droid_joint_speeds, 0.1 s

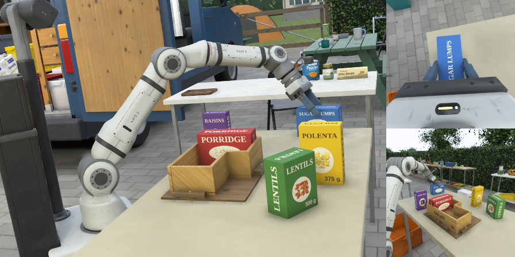R joints 2 36 66 -32 56 -119, 783 -128 86, 39 -46 -80, -76 -65 0, 57. Torso joints 234. Base. Camera -139 -1410 442, 34 91 -23, 92 -37 -12

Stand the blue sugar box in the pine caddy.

[-0.01, -0.11, -0.15, 0.00, 0.29, 0.04, 0.52, 0.001, 0.000, 0.000, 0.00]
